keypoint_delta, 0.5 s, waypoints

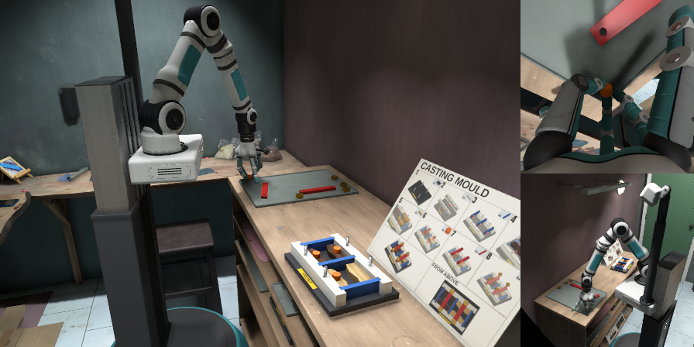R -66 540 1543, 0 100 0, -100 0 0, 17, tips 0 -16 147, 106 -35 135, 9 13 147, -10 14 147, -106 -34 136. Base. Camera 584, -1 33 94, 100 3 0

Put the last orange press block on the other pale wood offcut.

R549460377485500497515500501t500502499i499500501m498497498r501498499l497499497 B500500500
